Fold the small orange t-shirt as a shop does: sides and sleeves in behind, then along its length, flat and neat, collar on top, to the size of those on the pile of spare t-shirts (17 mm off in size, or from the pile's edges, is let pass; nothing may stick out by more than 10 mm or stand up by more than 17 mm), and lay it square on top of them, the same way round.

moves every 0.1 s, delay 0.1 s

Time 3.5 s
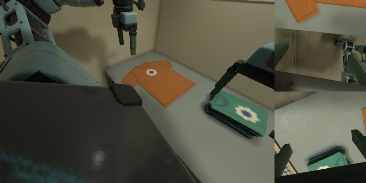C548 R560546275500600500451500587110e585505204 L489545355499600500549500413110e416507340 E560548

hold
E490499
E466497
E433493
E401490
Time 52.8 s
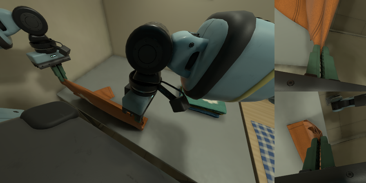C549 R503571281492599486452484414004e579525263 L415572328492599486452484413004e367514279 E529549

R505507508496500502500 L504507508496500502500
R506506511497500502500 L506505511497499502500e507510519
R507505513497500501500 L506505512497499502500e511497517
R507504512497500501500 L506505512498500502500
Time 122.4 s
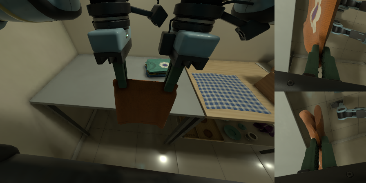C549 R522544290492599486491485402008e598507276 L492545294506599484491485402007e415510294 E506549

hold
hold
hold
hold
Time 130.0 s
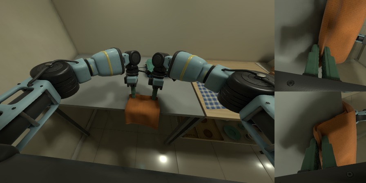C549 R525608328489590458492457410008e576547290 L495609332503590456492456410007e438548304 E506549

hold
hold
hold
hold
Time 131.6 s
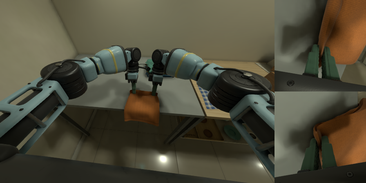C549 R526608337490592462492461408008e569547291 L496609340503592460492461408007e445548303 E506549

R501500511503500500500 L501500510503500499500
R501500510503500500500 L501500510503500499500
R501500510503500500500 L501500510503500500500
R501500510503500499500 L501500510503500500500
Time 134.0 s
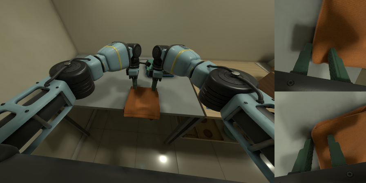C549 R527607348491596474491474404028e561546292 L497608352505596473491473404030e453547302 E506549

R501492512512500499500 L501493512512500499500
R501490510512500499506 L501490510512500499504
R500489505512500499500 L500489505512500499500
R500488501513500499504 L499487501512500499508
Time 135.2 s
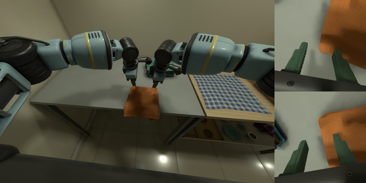C549 R526594348496597525491525404047e588529287 L496595351509597524491524403046e425532302 E506549

R499494487507500499500 L498495487507500500500
R498495486506500499503 L498495487506500500503
R498496487505500500500 L499496487505500499500
R498497488504500500500 L498497488505500499500
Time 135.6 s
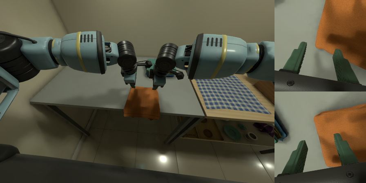C549 R526591342496593535492535407050e592525285 L496592346510594534491535407049e419528301 E506549

R499499491503500500500 L499499491503500500500
R499500494502500499500 L499500494502500500500
R500500497 L500500497
hold
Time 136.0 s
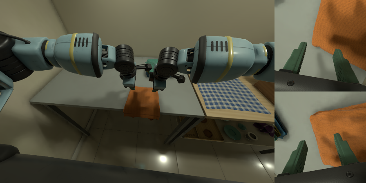C549 R525591339496592539491539408050e594524284 L495592342511592538492539408049e417527300 E506549

hold
hold
B492500500
B478500501
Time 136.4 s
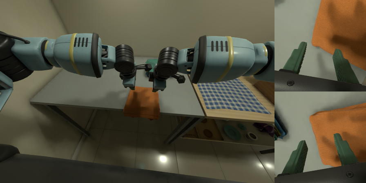C549 R525591339497592539492539408050e594524284 L495592342511592538492539408049e416527300 E506549

B462500502
B452501502
B449501502
B454501502
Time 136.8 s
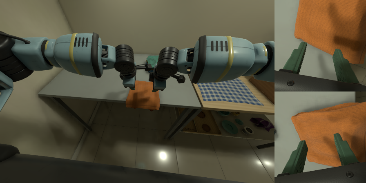C549 R525591339497592539492539408050e595524287 L495592342511592538491539408049e417527303 E506549

B466500501
B482500500
L500502503
hold
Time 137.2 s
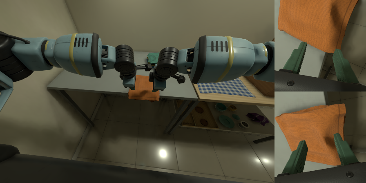C549 R525590339497592540492539408050e594524285 L495591342511592538491539408049e417527301 E506549

hold
hold
hold
hold
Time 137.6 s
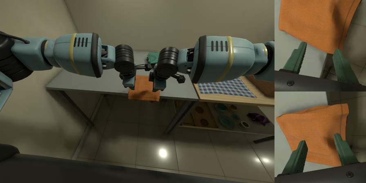C549 R525591339497592539492539408050e594524284 L495592342511592538492539408049e416527300 E506549

hold
R500501497503500500500 L500501497503500499500
R499502492506500500500 L500502492506500499500
R499503487510499500500 L500503487510501498500
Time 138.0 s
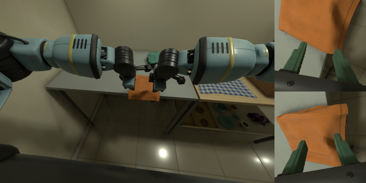C549 R525591338497591542492542409050e595524283 L495592341512591541492542409049e416527300 E506549

R499504484514499500500 L501505484514501498500
R498506483516499500500 L501507483515501498500
R497508482516499500500 L501508483516501497500
R497509483516499500500 L500509483516501497500
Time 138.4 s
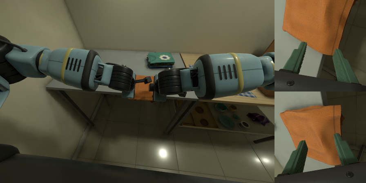C549 R525593331496580560493560420050e598525282 L496594334515580558492559420049e413528300 E506549

R498510484516499500500e497511504 L501509484516501497500
R498510485516500499500 L501510485516501498500e507514504
R498510485516500499500 L501511485516501498500e512517504
R497511485516500499500 L501511485516500498500e514519505
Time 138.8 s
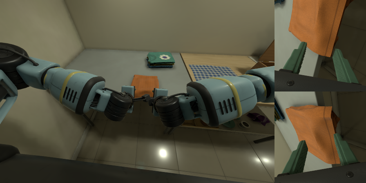C549 R524596324496565576494575435050e596529284 L496598327519566573493575434049e415534300 E506549

R497513485516500499500 L500513485516500498500
R497514487516500498500 L500513487516500498500
R497515489516500498503 L500515488516500498503
R498518493516500498500 L500519493516499499500
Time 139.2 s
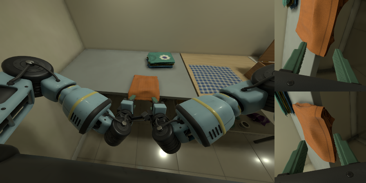C549 R522603318497543590496590457050e589540287 L496604320521543588496590457049e421544302 E506549

R499520498515500499503e485534501 L501520499515499499506e515533497
R500519502511500499500e495534497 L501519503512500499500e505532495
R500516504508500499500e501529495 L500515504508500499500e498527494
R500509503e502517496 L500509502504500499500e497516496
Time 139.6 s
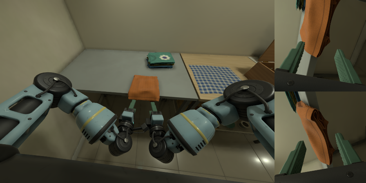C549 R522611317498524597498597476056e583554288 L496612320521524595497597476056e427558301 E506549

Le498505498
hold
R501501500500500500500
hold
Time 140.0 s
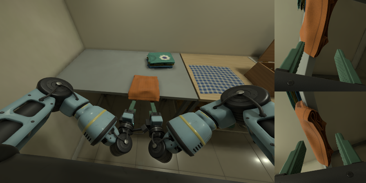C549 R522613318498522598498598478056e584559287 L496614320521522595498598478056e426563300 E506549

R500500500 L500500501
hold
R503500501501500500500 L498500502502500500497
R508501504503501499500e506506497 L494502505504499500500e495506498
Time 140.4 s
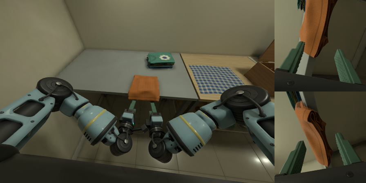C549 R522613318498522598498598478056e584559287 L496614320521522595498598478054e426563300 E506549

R512502507505503499496e510512494 L492503509505497500500e491512495
R513503510506503499500e512515492 L491502512505497500500e489514494
R512503512506503499500e513515491 L492502514506497500497e488515493
R511502514505503499500e512515491 L493502516506497500500e489515492
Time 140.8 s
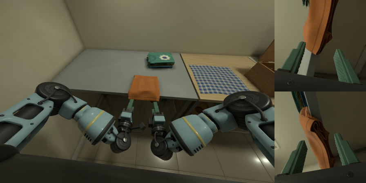C549 R527614321502514599499599486052e588563285 L493615325518514597499599485050e423566298 E506549

R509501515505503499500e509512492 L495501516505497500500e491512494
R506502514504502500500e506510495 L496501515504498500500e494509495
R504501510503501500500e503506497 L497501511503499500500e496506497
Re502502498
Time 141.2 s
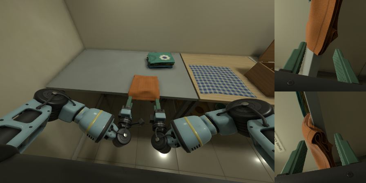C549 R531614327506508600499600492052e592568282 L491615331514508599499600493050e419572296 E506549

hold
R500500500
hold
hold
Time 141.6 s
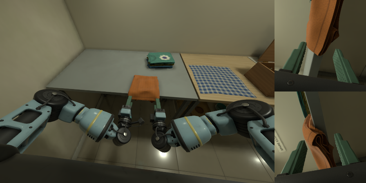C549 R531614328506507600499600493052e592569281 L490616332514507599499600493050e419573295 E506549

R500500501500500500509 L500500501500500500510e498503499
R501499502500500500515e505504497 L500499503500500500516e495504497
R502498504e507505495 L499499504
R502499506e506505495 L499498506
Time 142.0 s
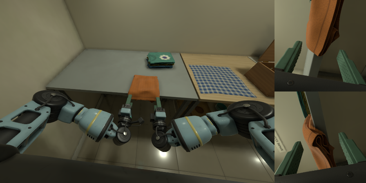C549 R531614329506507600499600493067e593569281 L490615333514507599499600493066e418573295 E506549

R502500508e505504496 L500499508
R501499509e505503497 L500499510
R501499509e504504497 L500500510
R502499509e504503497 L501499509
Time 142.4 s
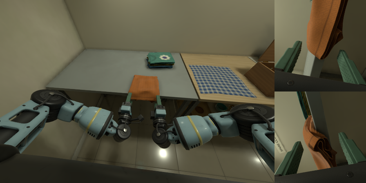C549 R532613332506507600499600493067e595571279 L490615336514507599499600493066e417572295 E506549

R502498509e503500498 L502497509
R501495508500500500497 L501495508
R500493505 L500493505
R500492501500500500495 L500492501499500500492
